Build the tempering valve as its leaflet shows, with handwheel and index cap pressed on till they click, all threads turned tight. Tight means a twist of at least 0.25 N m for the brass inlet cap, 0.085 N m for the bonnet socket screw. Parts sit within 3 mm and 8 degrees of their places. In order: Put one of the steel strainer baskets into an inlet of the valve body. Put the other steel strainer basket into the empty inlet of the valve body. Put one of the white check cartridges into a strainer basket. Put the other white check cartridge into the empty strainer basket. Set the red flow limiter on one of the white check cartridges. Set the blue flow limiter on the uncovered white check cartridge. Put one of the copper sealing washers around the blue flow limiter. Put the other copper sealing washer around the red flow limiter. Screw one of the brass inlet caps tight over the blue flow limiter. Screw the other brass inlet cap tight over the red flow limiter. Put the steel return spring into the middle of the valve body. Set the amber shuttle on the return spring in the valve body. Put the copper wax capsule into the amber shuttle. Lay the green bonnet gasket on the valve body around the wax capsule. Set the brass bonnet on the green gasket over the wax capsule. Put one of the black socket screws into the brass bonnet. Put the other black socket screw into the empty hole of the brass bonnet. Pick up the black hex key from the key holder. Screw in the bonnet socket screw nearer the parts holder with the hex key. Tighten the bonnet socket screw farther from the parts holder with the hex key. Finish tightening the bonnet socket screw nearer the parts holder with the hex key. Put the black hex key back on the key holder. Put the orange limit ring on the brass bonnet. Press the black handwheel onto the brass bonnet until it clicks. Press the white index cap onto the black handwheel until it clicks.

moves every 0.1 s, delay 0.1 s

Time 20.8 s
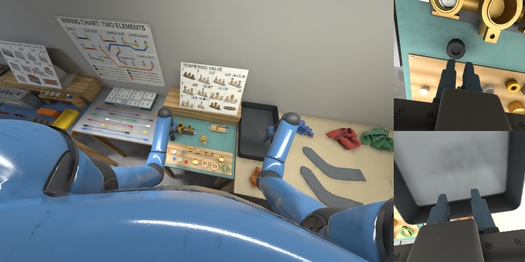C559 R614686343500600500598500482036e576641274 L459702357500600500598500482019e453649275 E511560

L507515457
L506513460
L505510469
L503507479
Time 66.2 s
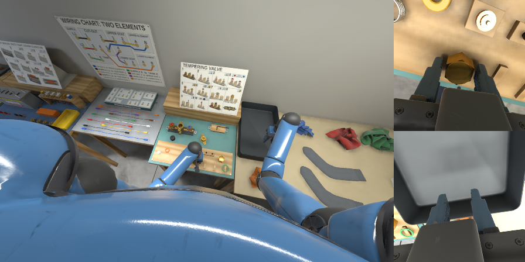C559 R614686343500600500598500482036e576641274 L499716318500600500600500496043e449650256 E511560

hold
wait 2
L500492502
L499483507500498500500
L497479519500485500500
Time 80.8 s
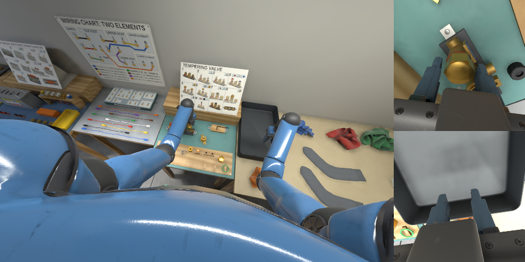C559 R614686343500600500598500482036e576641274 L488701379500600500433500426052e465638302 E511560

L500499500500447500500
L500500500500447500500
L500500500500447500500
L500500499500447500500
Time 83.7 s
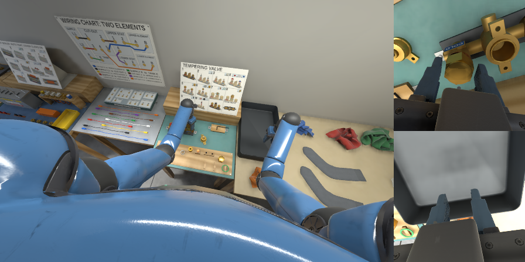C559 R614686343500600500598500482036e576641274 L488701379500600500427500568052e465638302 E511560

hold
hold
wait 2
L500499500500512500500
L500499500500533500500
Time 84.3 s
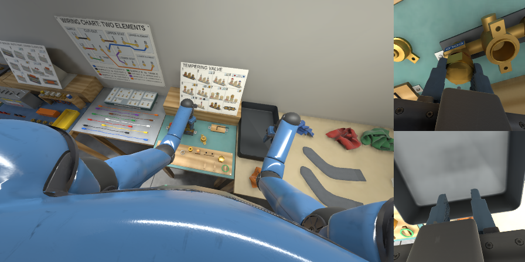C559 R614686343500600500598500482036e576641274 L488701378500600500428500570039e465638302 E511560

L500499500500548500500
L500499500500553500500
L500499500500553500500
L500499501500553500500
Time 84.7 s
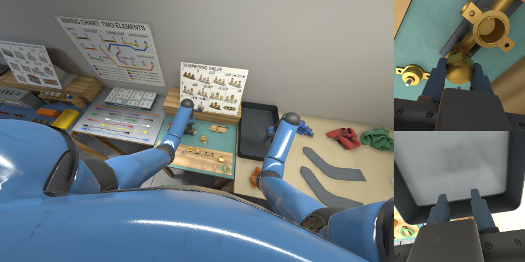C559 R614686343500600500598500482036e576641274 L488701378500600500491500600039e465638302 E511560

L500499501500553500500
L500499501500553500500
L500499501500553500500
L500499501500553500500
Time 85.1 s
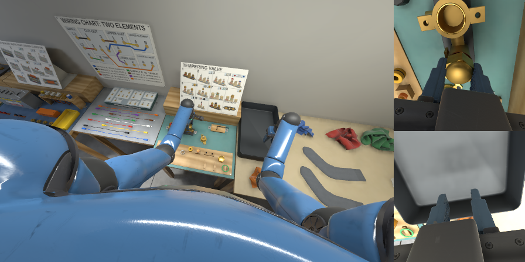C559 R614686343500600500598500482036e576641274 L488701379500600500557500582039e465638302 E511560

L500499501500553500500
L500499501500553500500
L500499501500553500500
L500499501500553500500
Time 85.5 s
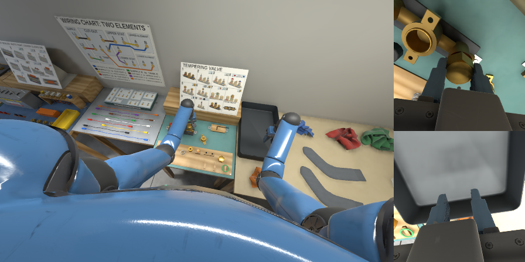C559 R614686343500600500598500482036e576641274 L488701379500600500600500505039e465638302 E511560

L500499501500553500500
L500499501500553500500
L500499501500553500500
L500499501500554500500
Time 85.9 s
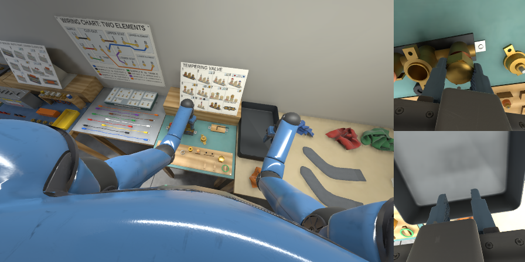C559 R614686343500600500598500482036e576641274 L488701379500600500573500432039e465638302 E511560

L500498501500554500500
L500498501500553500500
L500498501500553500500
L500498501500553500500
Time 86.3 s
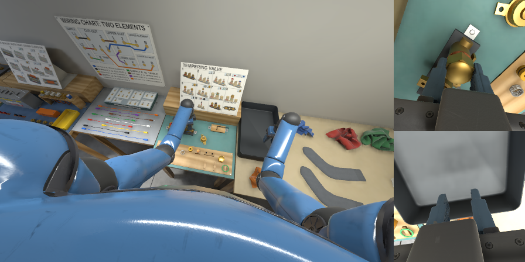C559 R614686343500600500598500482036e576641274 L488701378500600500511500401039e465638302 E511560

L500498501500553500500
L500498501500553500500
L500498500500553500500
L500498500500553500500
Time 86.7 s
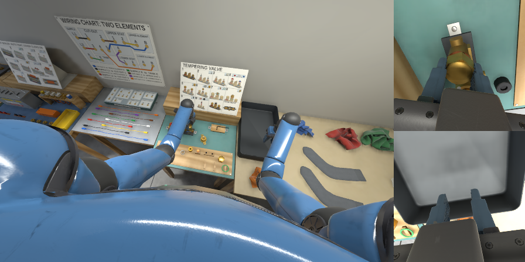C559 R614686343500600500598500482036e576641274 L488701378500600500429500430039e465638302 E511560

L500498500500541500500
L500498500500519500500
L500498500500505500500
hold
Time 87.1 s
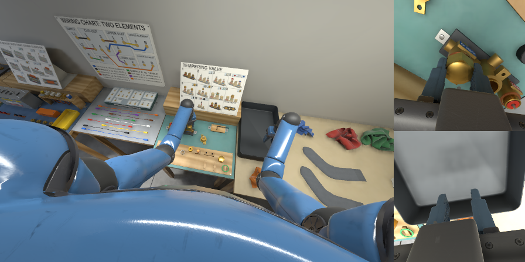C559 R614686343500600500598500482036e576641274 L488701378500600500404500470039e465638302 E511560

hold
L500498500500500500514
hold
hold
hold
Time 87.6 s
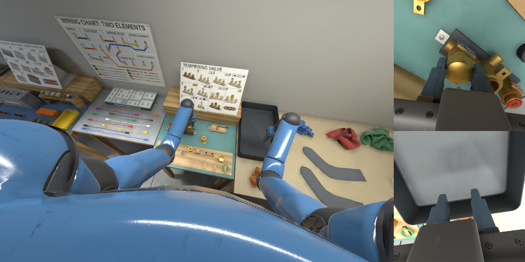C559 R614686343500600500598500482036e576641274 L488701379500600500404500471047e465638302 E511560

L500500500500488500500
L500500500500466500500
L500500499500452500500
L500500499500448500500
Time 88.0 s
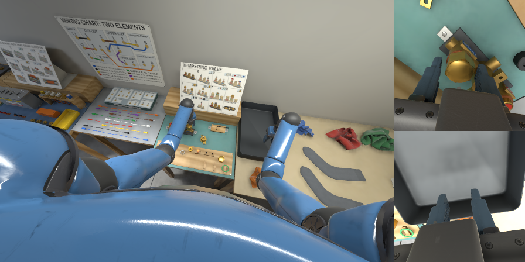C559 R614686343500600500598500482036e576641274 L488701379500600500414500449053e465638302 E511560

L500500500500447500500
L500500500500447500500
L499500500500447500500
L499500499500447500500
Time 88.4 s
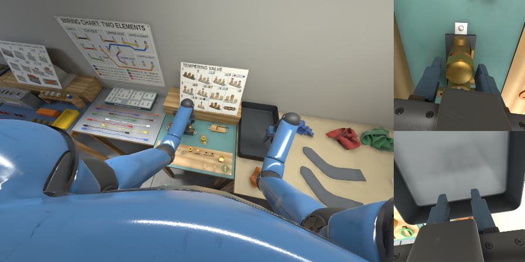C559 R614686343500600500598500482036e576641274 L488701379500600500477500403053e465638302 E511560

L500500499500447500500
L500499500500447499500
L500499500500447499500
L500500500499447500500
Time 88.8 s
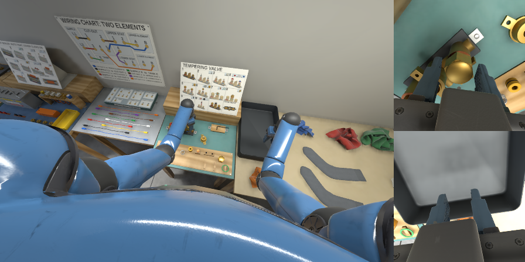C559 R614686343500600500598500482036e576641274 L488701379500600501562500422053e465638302 E511560

L500500500499447500500
L500499500500447500500
L500499500500447500500
L500500500500447500500
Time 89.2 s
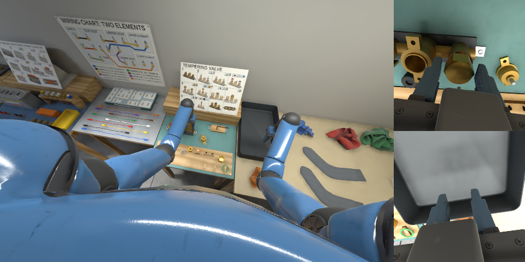C559 R614686343500600500598500482036e576641274 L488701379500600500598500481053e465638302 E511560

L500500500500447500500
L500500499500447500500
L500499499500447500500
L500499500500447500500
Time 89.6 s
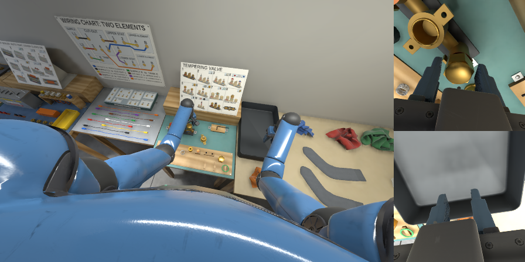C559 R614686343500600500598500482036e576641274 L488701379500600500582500557053e465638302 E511560

L500500500500447500500
L500500500500447500500
L500500500500447500500
L500499500500447500500
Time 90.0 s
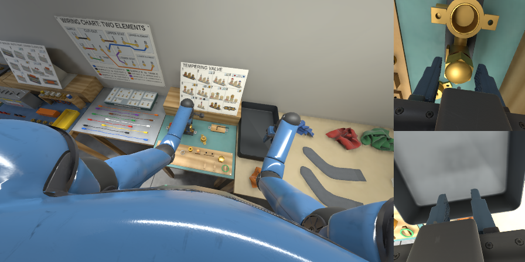C559 R614686343500600500598500482036e576641274 L488701379500600500505500600053e465638302 E511560

L500499500500447500500
L500500500500447500500
L500500500500459500500
L500499500500481500500
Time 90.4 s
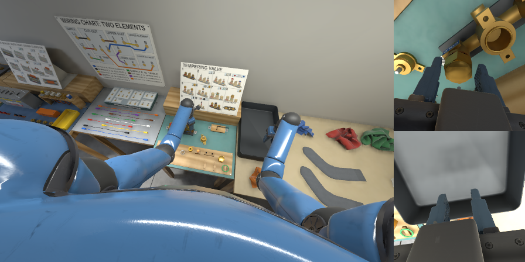C559 R614686343500600500598500482036e576641274 L488701379500600500439500579053e465638302 E511560

hold
L500500500500500500500
L500500499500500500478
hold
hold
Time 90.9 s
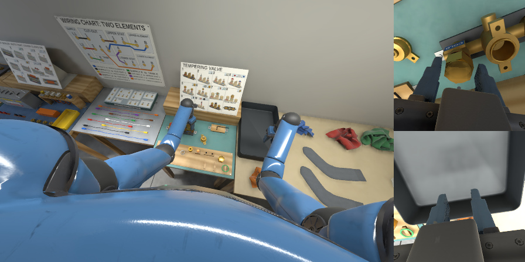C559 R614686343500600500598500482036e576641274 L488701379500600500427500568053e465638302 E511560

hold
hold
hold
L499500500501512500500
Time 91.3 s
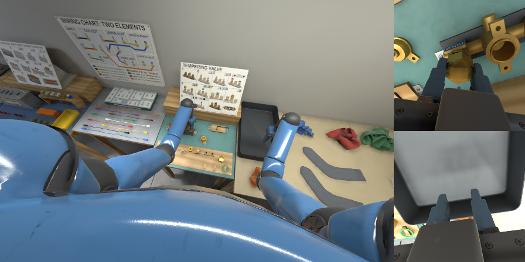C559 R614686343500600500598500482036e576641274 L488701379500600500427500568039e465638302 E511560

L499500500501533500500
L500500500501548500500
L500500500501553500500
L500500500501553500500
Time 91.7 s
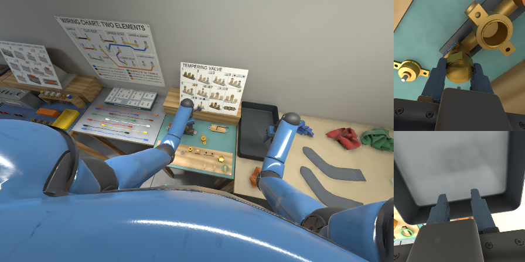C559 R614686343500600500598500482036e576641274 L488701378500600500481500598039e465638302 E511560

L499500501501553500500
L499500501501553500500
L499500501501553500500
L499500501501553500500
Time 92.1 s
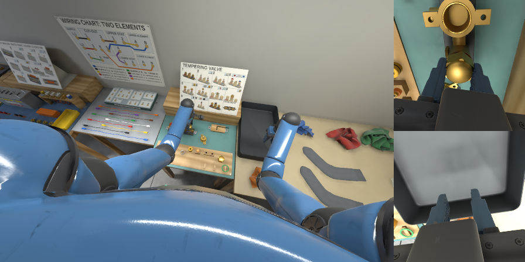C559 R614686343500600500598500482036e576641274 L488701379500600500557500582039e465638302 E511560

L500500501501553500500
L500499501500553499500
L500499501500553499500
L500499501500553499500
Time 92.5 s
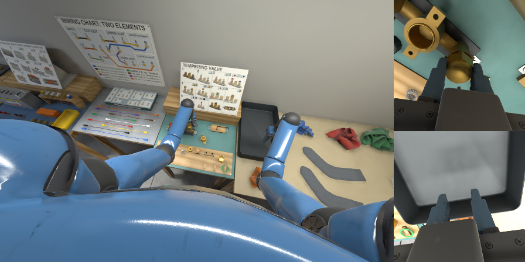C559 R614686343500600500598500482036e576641274 L488701378500600500599500516039e465638302 E511560

L500499501500553499500
L500499501500554499500
L500499501500554499500
L500499501500553499500
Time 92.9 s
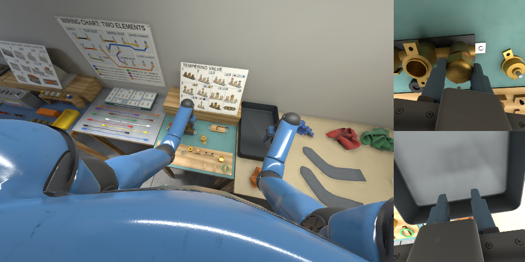C559 R614686343500600500598500482036e576641274 L488701378500600500585500447039e465638302 E511560

L500499501500553499500
L500499501500553499500
L500499501500553499500
L500499501500553500500
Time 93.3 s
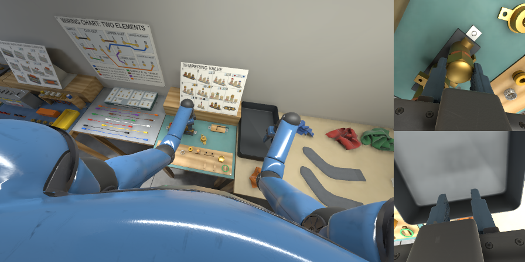C559 R614686343500600500598500482036e576641274 L488701379500600500521500402039e465638302 E511560

L500499501500553500500
L500499501500553500500
L500499500500553500500
L500499500500553500500
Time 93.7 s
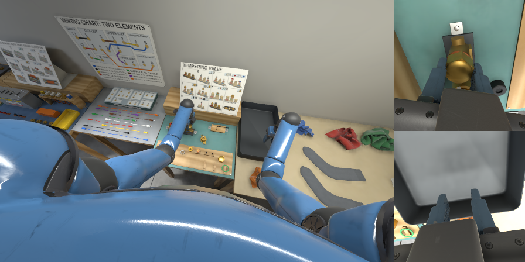C559 R614686343500600500598500482036e576641274 L488701379500600500436500423039e465638302 E511560

L500499500500553500500
L500499500500541500500
L500499500500519500500
L500499500500505500500
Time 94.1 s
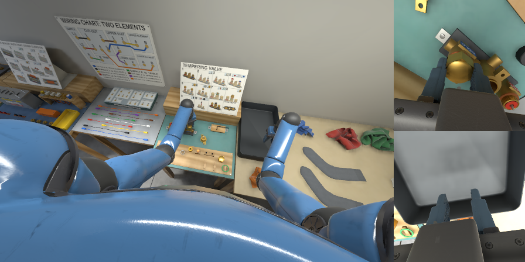C559 R614686343500600500598500482036e576641274 L488701379500600500405500469039e465638302 E511560

hold
hold
L500499500500500500513
hold
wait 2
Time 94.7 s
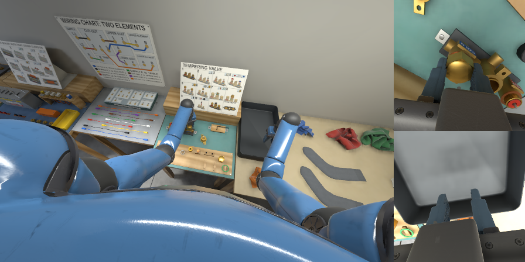C559 R614686343500600500598500482036e576641274 L488701379500600500404500471049e465638302 E511560

hold
hold
L500500500500488500500
L500500500500468500500
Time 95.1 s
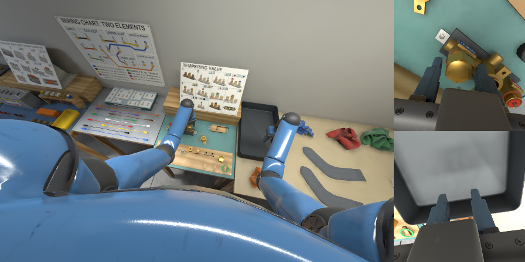C559 R614686343500600500598500482036e576641274 L488701379500600500407500464052e465638302 E511560

L500499500500455500500
L500499499500451500500
L500500499500450500500
L500500500500450500500
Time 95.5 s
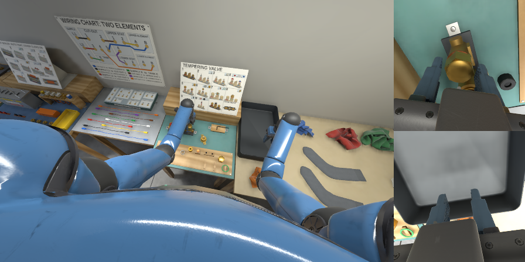C559 R614686343500600500598500482036e576641274 L488701379500600500445500416052e465638302 E511560

L500500500500450500500
L500500500500450500500
L500500499500450500500
L500499500500450499500
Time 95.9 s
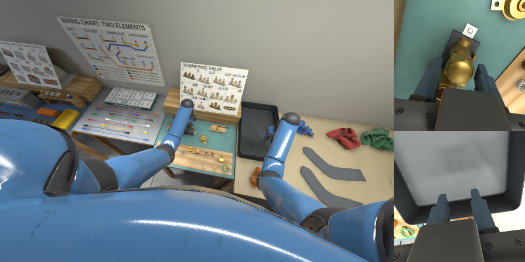C559 R614686343500600500598500482036e576641274 L488701379500600500528500404052e465638302 E511560

L500499500500450499500
L499500500500450500500
L500500500499450500500
L500500500499450500500
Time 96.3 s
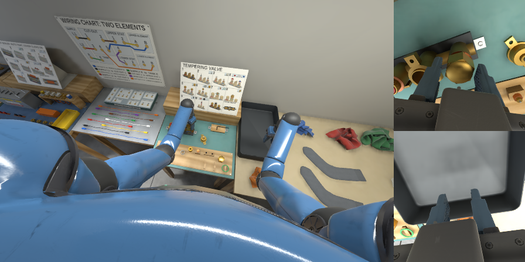C559 R614686343500600500598500482036e576641274 L488701379500600500581500441052e465638302 E511560

L500499500500450500500
L500499500500450500500
L500499499500450500500
L500500500500450500500
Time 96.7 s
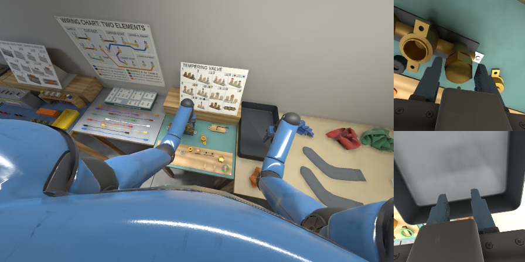C559 R614686343500600500598500482036e576641274 L488701379500600500599500514052e465638302 E511560

L500500500500450500500
L500499500500450500500
L500499500500450500500
L500500500500450500500
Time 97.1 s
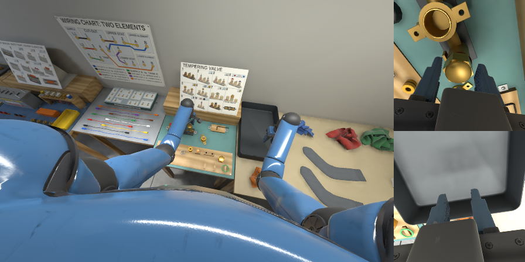C559 R614686343500600500598500482036e576641274 L488701379500600500562500578052e465638302 E511560

L500500500500461500500
L500500499500481500500
hold
hold
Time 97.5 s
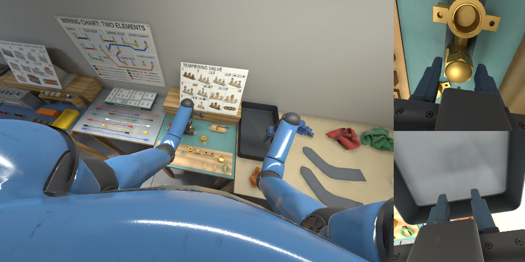C559 R614686343500600500598500482036e576641274 L488701379500600500521500598052e465638302 E511560

L500499500501501500478
hold
hold
hold
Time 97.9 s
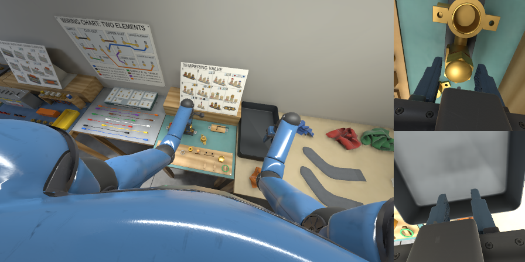C559 R614686343500600500598500482036e576641274 L488701379500600501522499597052e465638302 E511560

hold
hold
hold
hold
L500500501500511500500
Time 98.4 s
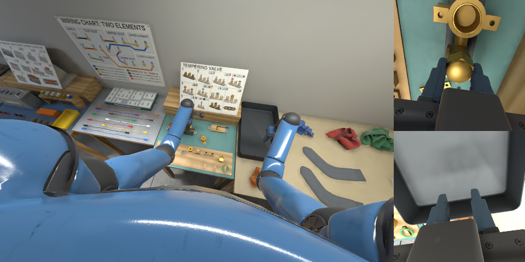C559 R614686343500600500598500482036e576641274 L488701379500600500522500597039e465638302 E511560

L500500501500531500500
L500500501500546500500
L500500501500550500500
L500500501500550500500
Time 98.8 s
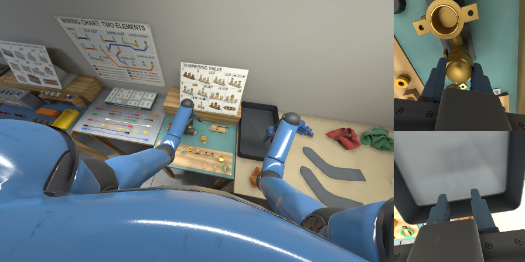C559 R614686343500600500598500482036e576641274 L488701379500600500573500568039e465638302 E511560

L500500501500550500500
L500500501500551500500
L500500501500551500500
L500500501500550500500
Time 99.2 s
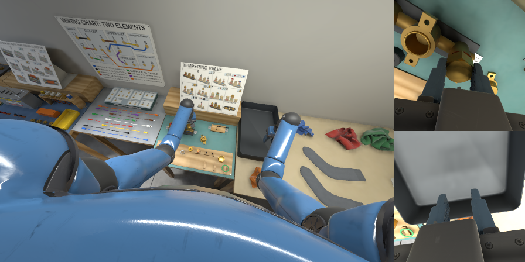C559 R614686343500600500598500482036e576641274 L488701379500600500600500508039e465638302 E511560

L500500501500550500500
L500500501500550500500
L500500501500550500500
L500500501500550500500
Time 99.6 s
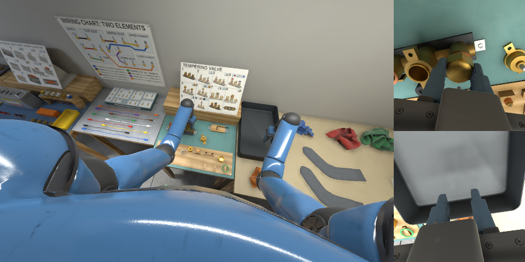C559 R614686343500600500598500482036e576641274 L488701379500600500572500430039e465638302 E511560

L500500501500550500500
L500500501500550500500
L500499501501550500500
L500499501501550500500
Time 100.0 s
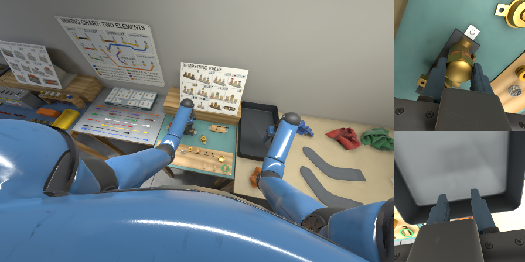C559 R614686343500600500598500482036e576641274 L488701379500600500513500401039e465638302 E511560

L500499501500550500500
L500499501500550500500
L500499501500550500500
L500499501500550500500
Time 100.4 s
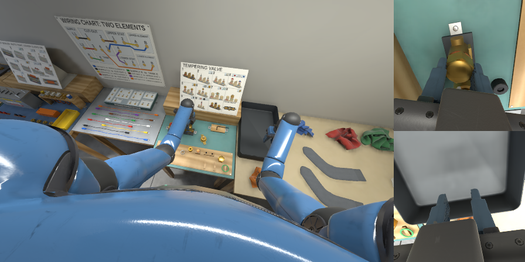C559 R614686343500600500598500482036e576641274 L488701379500600500434500425039e465638302 E511560

L500499500500550499500
L500499500500539499500
L500499500500519499500
hold
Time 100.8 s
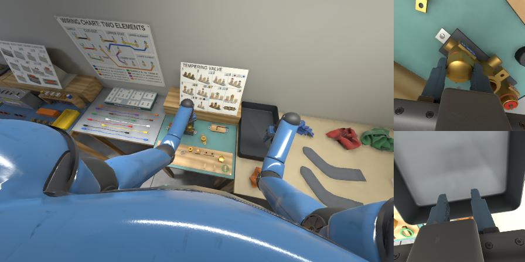C559 R614686343500600500598500482036e576641274 L488701378500600500405500467039e465638302 E511560

hold
L500499500500503500513
hold
hold
hold
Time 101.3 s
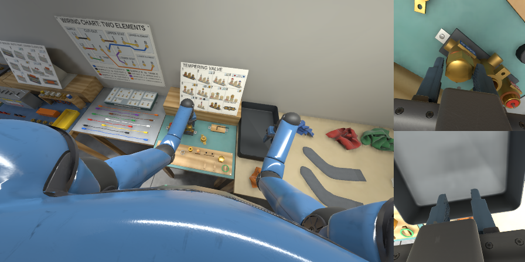C559 R614686343500600500598500482036e576641274 L488701379500600500405500470052e465638302 E511560

hold
hold
L500491500
L501483498500499500500
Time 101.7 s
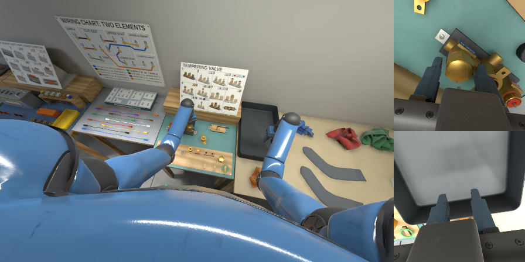C559 R614686343500600500598500482036e576641274 L488700379500600500404500471052e465638302 E511560

L507483492500493500500
L515488484500485500500
L523495477500472500500
L527501473500460500500
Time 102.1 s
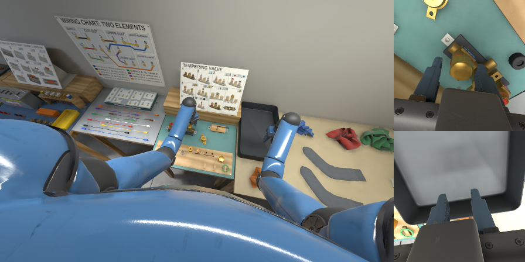C559 R614686343500600500598500482036e576641274 L492694374500600500411500455052e466639299 E511560

L528505471500455500500
L527506472500454499500
L527507472500453499500
L527507472499453500500
